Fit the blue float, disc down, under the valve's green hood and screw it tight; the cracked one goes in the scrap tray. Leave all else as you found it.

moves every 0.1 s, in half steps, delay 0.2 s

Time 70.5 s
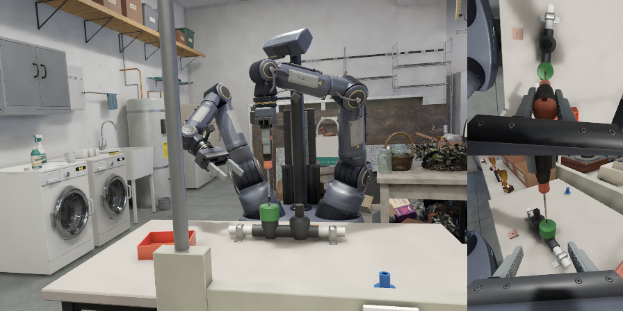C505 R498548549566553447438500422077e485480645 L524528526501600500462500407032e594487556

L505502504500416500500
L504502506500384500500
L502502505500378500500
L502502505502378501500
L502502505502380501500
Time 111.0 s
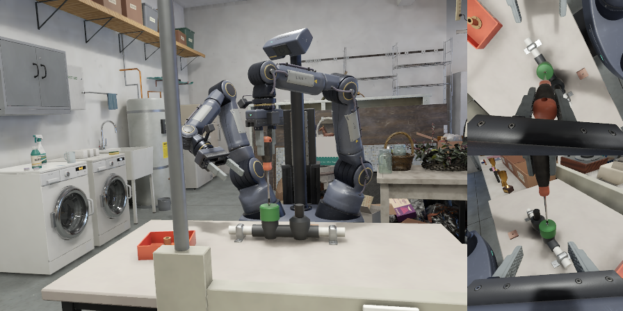C505 R498547549566553447437500422077e490477641 L523529527500600500588500547032e590482567

L506504501500610500500
L507504499500614500500
L507504499501612498500
L505504498501612498500
L505504498501610498500
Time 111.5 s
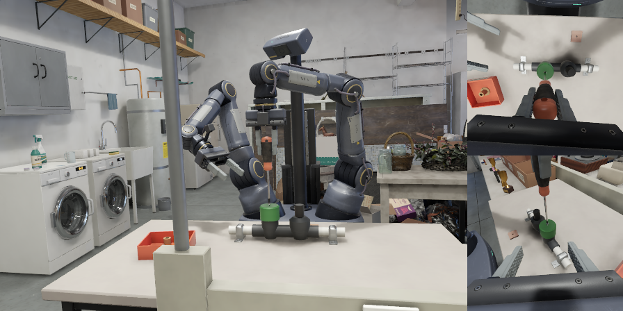C505 R498547549566553447437500422077e490477641 L524529527500600500588500453032e593483563

L505504498500612500500
L505504498500614500500
L503504497498614499500
L501504498498612499500
L501504498498610499500
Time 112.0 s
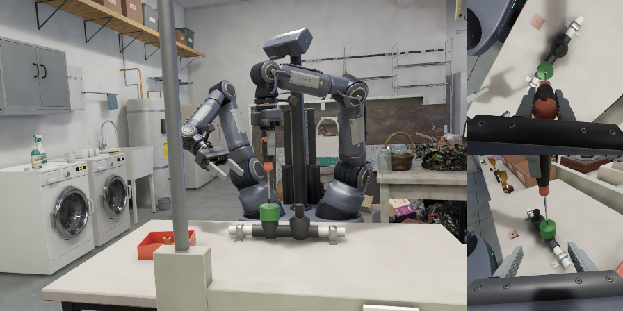C505 R498547549566553447437500422077e490477641 L524529527500600500510500401032e594485558

L502504496500610500500
L501504498500612500500
L501504498500612500500
L498504499498612499500
L498504499500610500500
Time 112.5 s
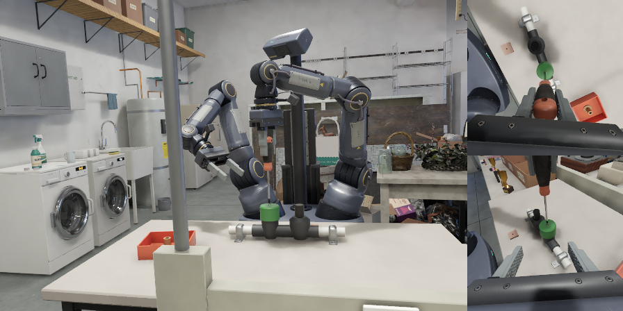C505 R498547549566553447437500422077e490477641 L524529526500600500424500435032e595488554

L498504499500612500500e501518474
L500504500500612500500
L499504502500612500500
L499504502500612500500
L499504502500606500500
